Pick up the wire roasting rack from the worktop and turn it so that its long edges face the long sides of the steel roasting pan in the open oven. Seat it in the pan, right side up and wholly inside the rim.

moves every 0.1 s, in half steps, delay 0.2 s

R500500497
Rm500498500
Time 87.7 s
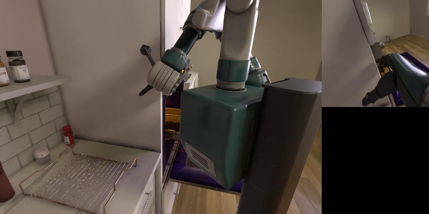C522 R496546412446556563569486571096t515488623i521606624m504606625r487607622l472604602e550475405

Ri498500500m500481499r500489501l500498501
Ri496500500m500456485r500458494l502476507
Ri495500500m502444462r502436467l506446496
Rm502458456r503448447l507438468
Ri498500500m502481468r502475456l504461454
Rl502488462
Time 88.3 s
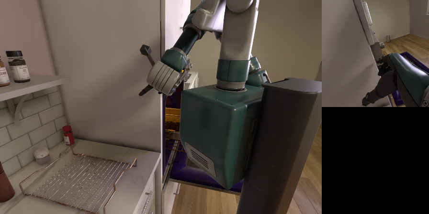C522 R495547412447556563569486571074t515488623i516605624m505548592r489543592l477551599e550475405

Rm500498493
Rm500500495r500501495l501500494
R501496499r500500498l500500498
R501486499r500500498e500488500
R500474497r500500498e499472499
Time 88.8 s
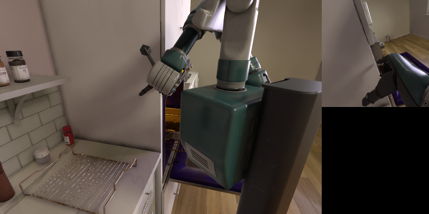C522 R496546412447556563569486571072t515488623i516605624m506544575r490540568l479539560e550475405

R500462497r500500498e499462499
R500454497e503458503
R500446497r500501499e506456503
R500448497e504456501
R503456497e500458500
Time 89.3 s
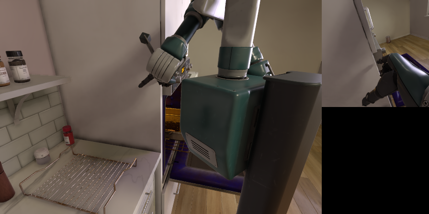C522 R495535412446556563569486571072t515488623i516605624m506544574r490540566l478539560e551465405

R501460499e499458499
R500460497e499458499
R500458497e499458499
R500458497e499458501
R500456497e499458501
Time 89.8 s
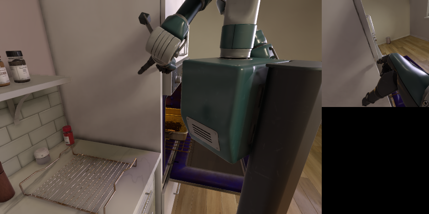C522 R496524412446556563569486571072t515488623i516605624m506544574r490540566l478539560e551454405

R500456497e500458500
R500458497e500458500
R501460496e499460499
R501460496e497460500
R500466497e494460500
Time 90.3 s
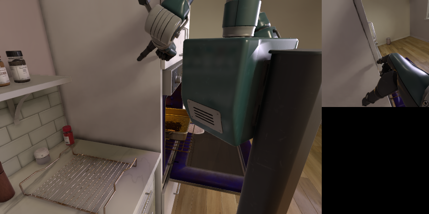C522 R496512412446556563569486571072t515488623i516605624m506544574r490540566l478539560e551442405

R501476499e490466499
R501488499
R500496497
hold
hold
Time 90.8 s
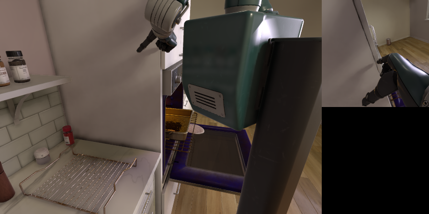C522 R496507412447556563569486571072t515488623i516605624m506544574r490540566l478539560e550436405

hold
R500504492497502503500t500502500i500499500e495506509
R501510487492506506500t500507502i499493502e487514520
R501516482483510509500t500509501i500489501e482520532
R500522476478512512500t500508501i500491501e483520530
R500530470471514517500i500495500
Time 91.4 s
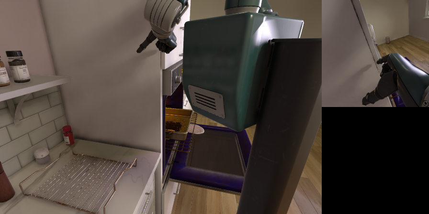C522 R496508411447557562572491569066t515492624i515602625m506544574r490540566l478539560e547438409

R503536464465516520500t500501500
R504540463461516519500t500508501i500491501m500500499r500500499l501500499
R503542464460516517500t500501500i500499500m501500500r500499500l501500500
R503544467458516519500t500505500i500495500r500500499l500500499
R503544467457516517500t500498499i500505499r500500501l500500501
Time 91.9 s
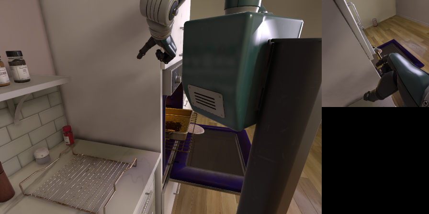C522 R496518402445566551579523556051t515501625i515590626m506544574r490540566l479539559e545443417

R504544466457516515500
R503544467455514513500m499500500
R504544469455514513500
R504544472455514513500
R504546472457512512500l500500499
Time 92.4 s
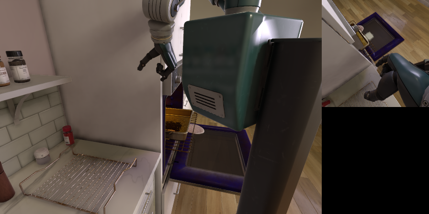C522 R496531393440574531580553528054t515500624i515594625m506544574r490540566l479539560e546452430

R503546473455512510500
R503546473455512510500
R503546476454512512500
R503546476452512510500e532568560
R502546477454512509500
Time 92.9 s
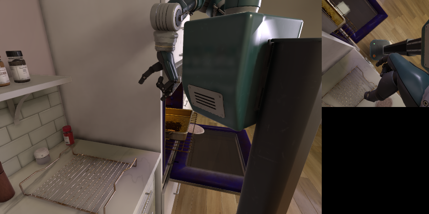C522 R497543386434575507575566493054t515500624i515594625m506544574r490540566l478539559e551466446

R500546476455510510500
R500546476455512510500
R501546479455512510500
R499546480455512510500
R498546482455514510500
